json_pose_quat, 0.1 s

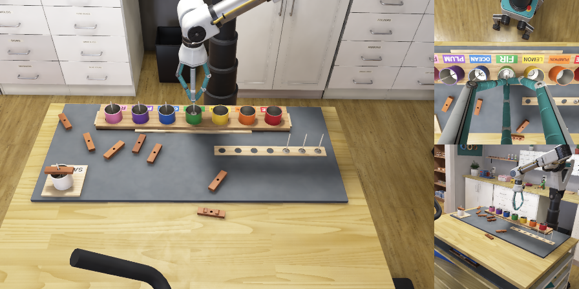R 30 -516 981, 0 0 -100, 97 -24 0, 0, tips 0 -6 200, 7 4 200, -4 2 199. Base. Camera 334 -1473 1818, -15 67 -72, 97 26 3
{"arm": {"position": [0.030, -0.516, 0.981], "rotation": [0.000, -0.786, -0.618, -0.001], "gripper": 0.000, "thumb": [0.000, -0.006, 0.200], "index": [0.007, 0.004, 0.200], "middle": [-0.004, 0.002, 0.199]}, "base": [0.000, 0.000, 0.000]}

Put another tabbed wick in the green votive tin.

{"arm": {"position": [0.030, -0.515, 0.960], "thumb": [0.000, -0.005, 0.199], "index": [0.005, 0.002, 0.199], "middle": [-0.002, 0.001, 0.198]}}
